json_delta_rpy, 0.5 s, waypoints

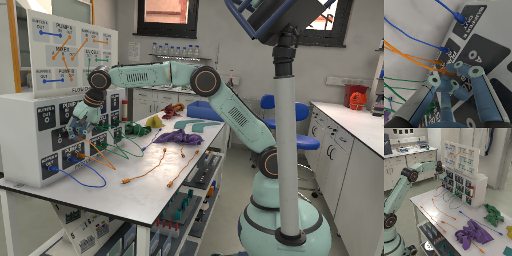R 657 191 152, 43 -1 -90, 90 -2 43, 18, tips 0 28 102, 11 -2 141, -11 -1 141. Base. Camera 10 928 455, 27 -93 -25, -95 -29 8

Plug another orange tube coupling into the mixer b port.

{"arm": {"position": {"x": 3.5, "y": 0.0, "z": 2.5}, "rotation": {"roll": -0.2, "pitch": 0.6, "yaw": 0.0}, "grip": 0.11, "thumb": {"thumb_x": 0.0, "thumb_y": 0.1, "thumb_z": -0.1}, "index": {"index_x": -18.8, "index_y": -1.3, "index_z": -10.1}, "middle": {"middle_x": 20.0, "middle_y": -3.8, "middle_z": -12.9}}, "base": {"forward": -0.1, "left": 0.0, "turn_left": 0.0}}
